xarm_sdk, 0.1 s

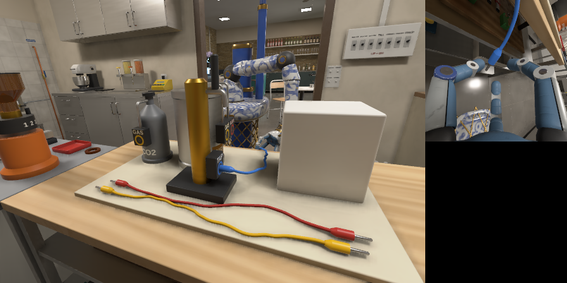R 395 258 713, 76 -48 -44, -34 -87 35, 41, tips 0 -29 147, 25 14 147, -25 14 146. Base. Camera 1319 429 1114, -85 -40 -34, -41 91 -4
arm.set_servo_cartesian([394.9, 258.2, 713.2, 141.3, -55.7, 12.2])
arm.set_gripper_position(248)
arm.move_thumb(0.0, -29.1, 146.7)
arm.move_index(24.7, 14.2, 146.6)
arm.move_middle(-24.8, 14.2, 146.5)
base.move(0.0, 0.0, 0.0)

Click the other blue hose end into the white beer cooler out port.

arm.set_servo_cartesian([400.6, 254.8, 711.9, 141.5, -55.7, 11.9])
arm.set_gripper_position(219)
arm.move_thumb(0.0, -26.1, 145.7)
arm.move_index(21.7, 12.2, 145.6)
arm.move_middle(-21.8, 12.2, 145.5)
base.move(0.0, -0.1, 0.0)
